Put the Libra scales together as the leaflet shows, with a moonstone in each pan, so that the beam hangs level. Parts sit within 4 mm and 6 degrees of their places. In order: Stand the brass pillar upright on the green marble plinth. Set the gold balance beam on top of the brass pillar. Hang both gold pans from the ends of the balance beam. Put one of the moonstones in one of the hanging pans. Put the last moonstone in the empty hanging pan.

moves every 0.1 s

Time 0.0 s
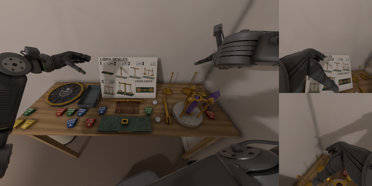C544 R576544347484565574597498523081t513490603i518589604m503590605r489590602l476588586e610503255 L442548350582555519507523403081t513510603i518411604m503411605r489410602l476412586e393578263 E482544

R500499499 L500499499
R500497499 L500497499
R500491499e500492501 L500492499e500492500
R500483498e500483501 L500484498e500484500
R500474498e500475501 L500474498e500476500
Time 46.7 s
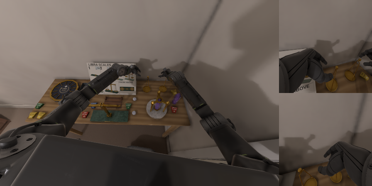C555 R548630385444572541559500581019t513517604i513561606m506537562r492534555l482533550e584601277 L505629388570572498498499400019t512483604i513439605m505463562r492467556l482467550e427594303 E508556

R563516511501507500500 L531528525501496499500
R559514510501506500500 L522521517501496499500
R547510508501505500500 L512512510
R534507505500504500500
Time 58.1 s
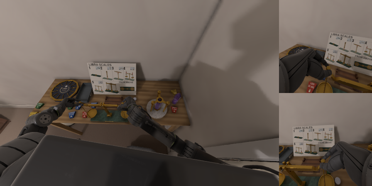C555 R476631323434572521531500595003t512528605i513549605m506538553r492536547l482535543e560622253 L405631325559571539555500416004t514473604i514452605m505462553r491464547l482465543e401597214 E508556

hold
R498500499 L503498499
R495500499e496499504 L506498499
R493500499 L509499499
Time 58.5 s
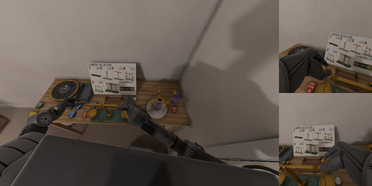C555 R475631323434572521531500595003t512528605i513549605m506538553r492536547l482535543e559622253 L405631325559571539555500416004t514473604i514452605m505462553r491464547l482465543e401597214 E508556

R491500499 L511500499
R490501500 L512501499500501500500
R489504500 L513503499
R490505500t503511496i502491497 L512504499
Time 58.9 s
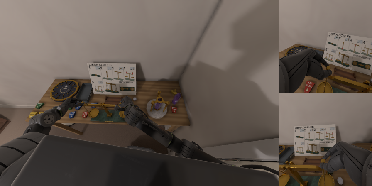C555 R472632324434572522531500595003t512528605i513549605m506538553r492536547l482535543e556621254 L409632325560571538554500416004t514473604i514452605m505462553r491464547l482465543e403599214 E508556

R490505499 L512505499
R493505499 L509505499
R495505498 L507504499
R498505498 L504504498
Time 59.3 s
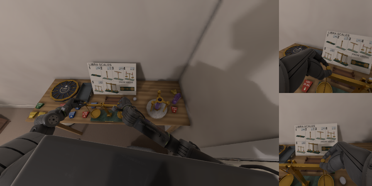C555 R469634324434572521531500595003t513528604i514550605m506538553r492536547l482535543e554621254 L411634325560571538554500416004t514473604i514452605m505462553r491464547l482465543e405600214 E508556

R499505498t501508498i501492498 L503505498t501492498i500507498
Rt500503499i500497499 Lt500497499i500502499
R501502499t500499500i500501500 L501501499t500501500i500499500
Rt500499500 Lt501502500
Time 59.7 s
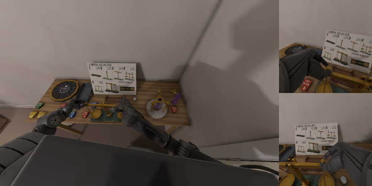C555 R468636324434572522531499595004t513528604i514551606m506538553r492536547l482535543e554622254 L412636325560571538554500416005t513474604i514450605m505462553r491464547l482465543e405601214 E508556

Rt500498500i500502500 Li500499500
Rt500498500i500502500 Lt500502500i500498500
Rt501496500i500504500 Lt500504500i500494500m500500501r500501501l500500501
Rt500497500m500499503r500499502l500499502 Li499495500m500499503r500502503l501502502
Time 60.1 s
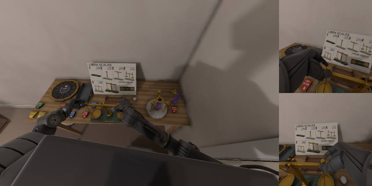C555 R468636324434572522531499595008t513525604i514554606m506538553r492536547l482535543e554622254 L412636325560571538554500416009t513476604i514448606m505462553r491464547l482465543e405601214 E508556

Rt500497500i499503500m500500505r500499503l500499503 Lt499502500i499496500m500500505r500501505l500501503
Rr500498506l501498505 Lm500500505r500501503
Rm499500505r500500504l500499503 Lm500503505r500500502l500501505
R501499499m499499503r500500502l500500503 Lm500502504r500500502
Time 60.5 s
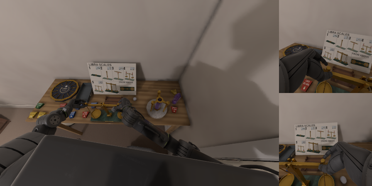C555 R468636324434572522531499595012t513522604i513557606m506538558r492534552l482533547e554622254 L412636325560571538554500416013t513478604i513444606m505463559r492466551l482467546e405601214 E508556

Rm500499503r500500502l500500501 Lm500501503
Rm500500502l500500501 Lr500500502
Rl500500501 Lm500499501r500500502
Rm500500501r500500502
Rm500500501r500499502l501499502 Lm500500501r500500502
R503495498t500497500i500502500 L499495498t500502500i500497500
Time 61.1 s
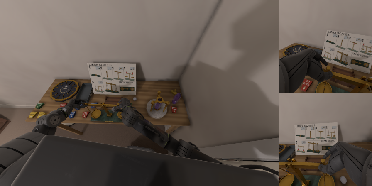C555 R468636324434572522531499595012t513522604i513557606m505537562r492534555l482533549e554622254 L412636325560571538554500416012t513478604i513443606m505463562r492466555l482468549e405601214 E508556

R508487497 L495487495l500500501
R519482493t500495500i500505500e516500499 L493474494t500505500i500495500
R535482487e531500494 L493459495t500505500i499495500
R548491480500501500500t500496500i500504500e543501484 L503458506500499501500
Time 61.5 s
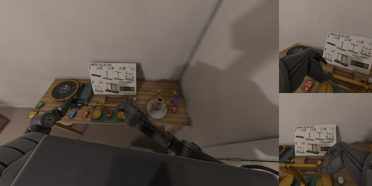C555 R473631322434572522531499595018t513518604i513561606m505537562r492533556l482533550e558622253 L410629324560571538554500416019t512483604i513439606m505464563r492466556l482468550e403598213 E508556

R554505473499502499500t500496500i500504500e549501473 L521468524499498502500t500504500i500497500
R552521468499503497500t500496500i500504500 L536482540498496502500t500504500i500497500
R547534466498504496500t500496500i500504500 L544491551498495502500
R541545467498504495500t500496500 L547496553498494502500t500503500i500497500
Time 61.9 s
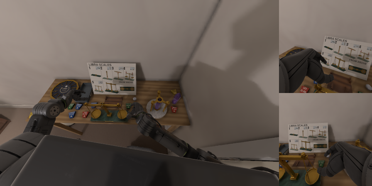C555 R489636313436574523533500594025t513513604i513566606m505537562r492533556l482533550e573622243 L418621335557572539557499418025t512487604i513435606m505464563r492466556l482468550e402604224 E508556

R536551469498504495500i500502500 L550500551498493502500
R534556474498504495500t500499500e525493466 L554505546498492503500
R532559479498503496500e520493473 L558511540498492504500
R531561483498503497500e515494478 L561518533497491504500
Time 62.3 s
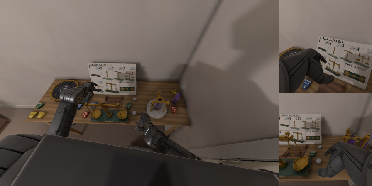C555 R501654304441578524538500593028t513511604i513567606m505537562r492533556l482533550e581620230 L435623351552575541564498423028t512489604i513433606m505464563r492466556l482468550e413615244 E508556

R529560486e510496481 L562523527496490504500
R525552488499502498500e505497485 L563527522496489504500
R519540490e502499490 L563529519496488505500e558515528
R512525493500501498500e500500494 L563532516496489505500e543507529
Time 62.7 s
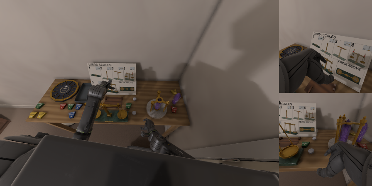C555 R509671300443579524540501592028t513511604i513567606m505537562r492533556l482533550e583619225 L454632359543579543572498431028t512489604i513433606m505464563r492466556l482468550e431622255 E508556

R507514496 L560536514496489505500e536503528
R503506498500501499500 L555542511496490505500t500502500i500498500e537501523
L550548507497490504500e541501515
L544554501497491503500t500503500i500497500e540501509
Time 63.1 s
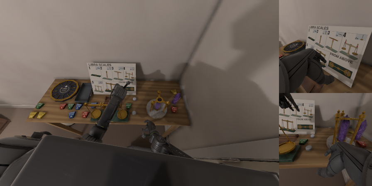C555 R511675299445580524540500591028t513511604i513567606m505537562r492533556l482533550e583619224 L473646363533583544580499441030t512490604i513431606m505464563r492466556l482468550e444623262 E508556

L537558496497493503500
L531560493497494502500t500502500i500498500e525498507
L526561491498495502500e518497510
L520554491498496502500t500502500i500498500e515496511
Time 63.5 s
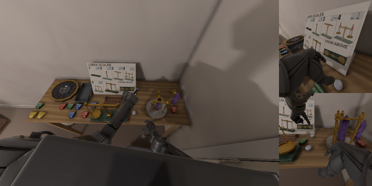C555 R510675299445580524541500591028t513511604i513567606m505537562r492533556l482533550e583619224 L484666362527586544585500447033t512492604i513429606m505464563r492466556l482468550e454623265 E508556

L515542492499497501500i500499500e514497509
L509527494499498501500
L505514496
hold
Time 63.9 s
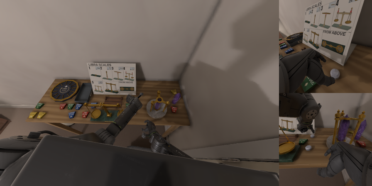C555 R510675299445580524541500591028t513511604i513567606m505537562r492533556l482533550e583619224 L488677360525587544586501450035t512493604i513428606m505464563r492466556l482468550e458622267 E508556

hold
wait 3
R499499500
R498499500 L498500499
hold
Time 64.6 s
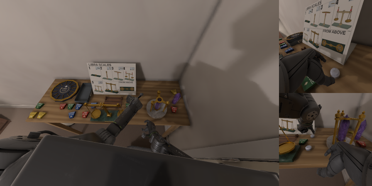C555 R510675300445580524541500591028t513511604i513567606m505537562r492533556l482533550e583619224 L488677360524587543586501450035t512493604i513428606m505464563r492466556l482468550e458622267 E508556

hold
hold
hold
L502507503t501499500i500501500
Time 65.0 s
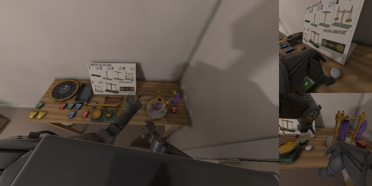C555 R510675300445580524541500591028t513511604i513567606m505537562r492533556l482533550e583619224 L488678360524587543586501450035t512493604i513428606m505464563r492466556l482468550e458622267 E508556

L504515506500499499500t501495500i501504500m500500499r500500499l501499499e505495515
L506521509t500498500i500501500m499500500l501500500e507493521
L506523509t500497500i500502500e507491524
L505522508t500493499i500507499m500500499r500500499l500500499e507489525
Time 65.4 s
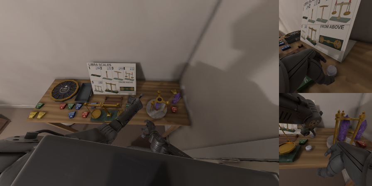C555 R510675300445580524541500591028t513511604i513567606m505537562r492533556l482533550e583619224 L490685363525586544587500451030t513490604i513431606m505464562r492466555l482468550e460620273 E508556

L504519507t500499500i500501500m501500500r500500501l500499500e506489523
Lr500500501l500499500e504492517
L500505502i500497500m500500501l500500501
hold
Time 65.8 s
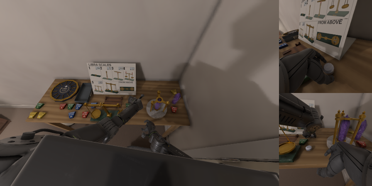C555 R510675300445580524541500591028t513511604i513567606m505537562r492533556l482533550e582619224 L490689364525586544587500451029t512489604i513432605m505464562r492466556l482467550e461617278 E508556

Lt500497500i500503500
Lt500495500i500505500
Lt500495500i500505500
L500500499t500495500i500505500
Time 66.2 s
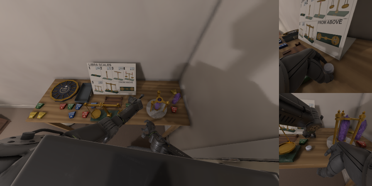C555 R510675300445580524541500591028t513511604i513567606m505537562r492533556l482533550e583619224 L490689365525587544587500451022t513485605i513436605m505464563r492466556l482467550e461617279 E508556

Lt500496500i500505500
Lt500496500i500505500
Lt500501500i500501500
Lt500495499i500505499m500500499r500500499l500500499
Lt501490498i501510498m500500497r500500497l500500498
Lt501486497i501513497l501500498
Lm500500497l501500498
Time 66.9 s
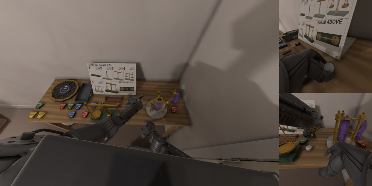C555 R510675300445580524541500591028t513511604i513567606m505537562r492533556l482533550e583619224 L490689365525587544587500451017t513482604i513440605m505464560r492466554l482467549e461617279 E508556

Lt501486497i502513497m500500497r500500498l501500498
Lt501486497r500500498
Lm500500497r500500498l500500498
Li501514497r500500498l500500498
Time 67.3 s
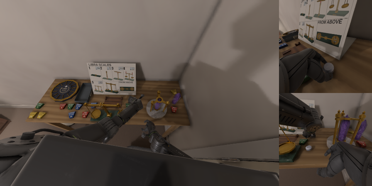C555 R510675300445580524541500591028t513511604i513567606m505537562r492533556l482533550e583619224 L490689365525587544587500451017t513482604i513440605m505464557r492466552l483467547e461617279 E508556

hold
Lm500500498r500500498l500500498
L499494499
L499486499
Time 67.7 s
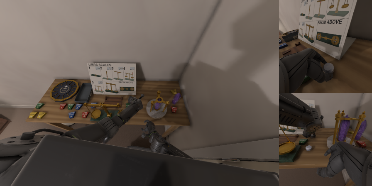C555 R510675300445580524541500591028t513511604i513567606m505537562r492533556l482533550e582619224 L490688365525587544587500451017t513482604i512441605m505464555r492466549l482467544e461617279 E508556

L502472500500502500500m500499498r500499498l500499499
L507458500500505500500
L512446500500510500500
L516438499500515500500
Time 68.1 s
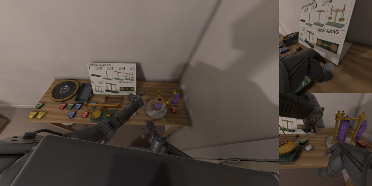C555 R510675300445580524541500591028t513511604i513567606m505537562r492533556l482533550e583619224 L492677365527587542584500446017t513482604i512441605m505463553r492465548l482466543e457619275 E508556

L508438500500519500500e470503496
L493441501500522500500r499499499l500499499e458500499
L472449503500523500500e444496500
L455457503501523499500e433491500
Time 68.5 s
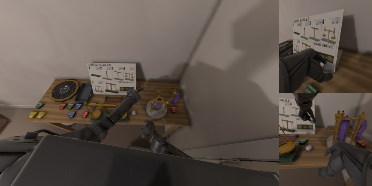C555 R510675300445580524541500591028t513511604i513567606m505537562r492533556l482533550e582619224 L492658365535587535571500429017t513482604i512441605m505463553r491465547l482465543e445620274 E508556

L443464504501523499500
R499500499 L438467504501522500500
L436468504500522500500
L436468504500522500500
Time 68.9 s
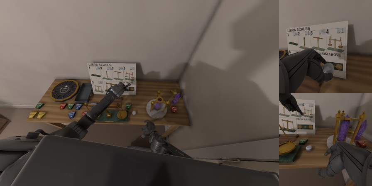C555 R510675300445580524541500591028t513511604i513567606m505537562r492533556l482533550e583619224 L474647367543587525551500414017t513482604i512441605m505463553r491465547l482465542e422614274 E508556

L435471504500521500500
L434474503500520500500e434450499
L433482502500517500500e441448497
L432491499500514499500
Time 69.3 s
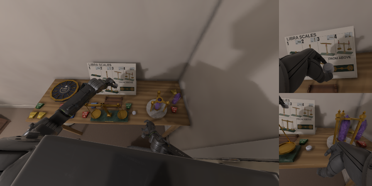C555 R510675300445580524541500591028t513511604i513567606m505537562r492533556l482533550e583619224 L453639368547587514530500404017t513482604i512441605m505463553r491465547l482465542e400599274 E508556

L432502497500509499500
L433512495501505499500
L435519492
L436524490500501500500
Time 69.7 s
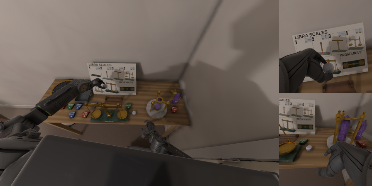C555 R510675300445580524541500591028t513511604i513567606m505537562r492533556l482533550e583619224 L431642367550586511521500402017t513482604i512441605m505463553r491465547l482465542e389587270 E508556

L438527485
L441528479
R499500504t500499500i500501500 L446530470500501501500
R495501512 L452529462t500486497r500499500
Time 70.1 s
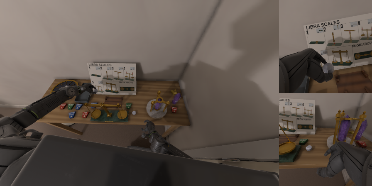C555 R510675300445580524541500591028t513511604i513567606m505537562r492533556l482533550e583619224 L411651361550586510520499402017t513482604i512441605m505463553r491465547l482465542e385582267 E508556

R488502525t500498500i500502500 L457530455
R481504540t500498500 L461530451501502500500
R476505551t500497500i500503500e470508544 L466531448500504500500
R474506557e467506550 L473532445500509500500
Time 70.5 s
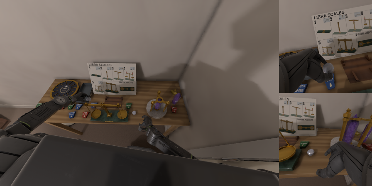C555 R505677311445580524541500591032t513509604i513570606m505537562r492533556l482533550e576622233 L397662346550586509518500402017t512482604i512441605m505463553r491464547l482465542e385587256 E508556

R477505552t500498500i500502500 L484532444500513501500
R482503541 L494532445501517501500
R489501526t500499500 L505526456501516500500
R494500513 L513517474500512500500
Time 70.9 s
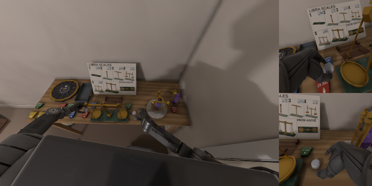C555 R499678326445580524541500591034t512507604i513571606m505537562r492533556l482533550e568622245 L394672329550586501503500400017t512482604i512441605m505463553r491464547l482465542e389594246 E508556

L515509489
L512504498
R501500500
L503499500
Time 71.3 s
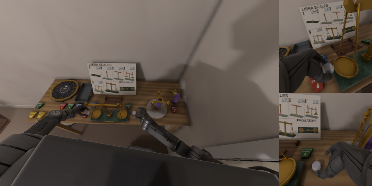C555 R498678328445580524541500591034t512507604i513571606m505537562r492533556l482533550e566622247 L397675326550586498497500400017t512482604i512441605m505463553r491464547l482465542e390596246 E508556

hold
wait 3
R502499499 L502499499
hold
hold
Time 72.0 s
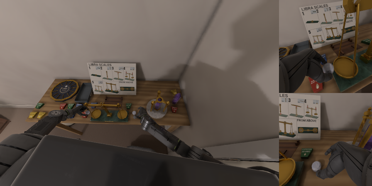C555 R498678328445580524541500591034t512507604i513571606m505537562r492533556l482533550e567622247 L397675326550586498497500400017t512482604i512441605m505463553r491464547l482465542e390596246 E508556

hold
L501498499
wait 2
R497507500t500501500i500501500 L501499499
R493515502500499499500t500506500i500496500m500500499r500500499l500500499
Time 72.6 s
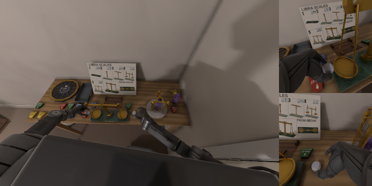C555 R498679328445580524541500591034t512507604i513572606m505537562r492533556l482533550e566622247 L398674327550586498497500400017t512482604i512441605m505463553r491464547l482465542e390595246 E508556

R490521503t500502500i500499500m500499500r499500500l500501500
R488522504t500503500i500498500m500499500
R489521504t500508499i500493499m500500499r500501499l500500499
R491518503t500501500i500499500m500501500r500501500l500499500
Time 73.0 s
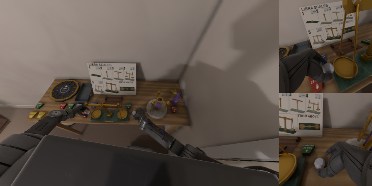C555 R494686329445580524540500592027t513512604i513568606m505536562r491534555l482533550e559623249 L398675326550586498497500400017t512482604i512441605m505463553r491464547l482465542e390596246 E508556

R494512501t500499500
R497506500i500502500m500500501r500500501l500500501
hold
Rt500503500i500497500
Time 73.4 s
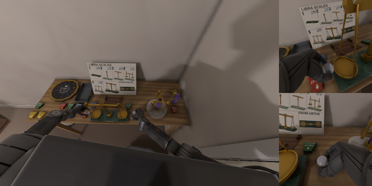C555 R493689330445580524540500592028t512511604i513568605m505537562r492534556l482533550e556623250 L398675326550586498497500400017t512482604i512441605m505463553r491464547l482465542e390595246 E508556

Rt500505500i500495500
Rt500505500
Rt500504500i500495500
Rt500504500i500495500
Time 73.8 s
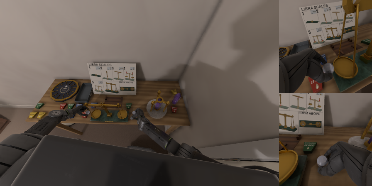C555 R492689330445580524540500592021t513516604i513563605m505537562r492534556l482533550e556623250 L398675326550586498497500400017t512482604i512441605m505463553r491464547l482465542e390595246 E508556

Rt500504500i500495500
Rt500499500i500499500
Rt500504499i500495499m500500499r500500499l501500499
Rt501510498i501490497m500500497r500500497l501500498
Rt501514497i501487497
Rm500500497l501500498
